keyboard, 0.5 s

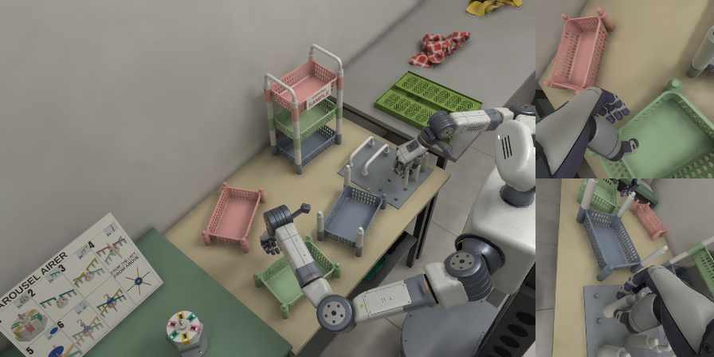R 367 1396 1152, 0 100 0, -98 0 -20, 16, tips 16 31 124, 24 61 125, 6 63 125, -9 40 61, -21 39 55. L -76 1421 864, 21 91 -35, 48 -41 -78, 42, tips 15 -19 124, 21 -75 125, 4 -75 125, -12 -76 122, -27 -78 109. Base. Camera 1508, -7 77 64, 100 9 0

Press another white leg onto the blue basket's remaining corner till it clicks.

R> a67 r36 s51 q7 x15 thumb -1 2 0 middle 0 -2 0 ring -1 0 -3 little -1 0 -2
